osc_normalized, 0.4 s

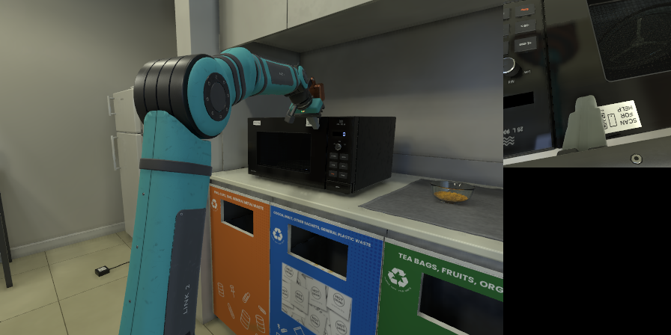R 885 -141 1165, 70 -28 -65, 37 93 0, 0. Base. Camera -183 -249 1187, 93 32 -17, 32 -95 -1

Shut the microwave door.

[-0.018, 0.013, 0.009, -0.001, -0.005, 0.000, 1.00, 0.000, 0.000, -0.002]
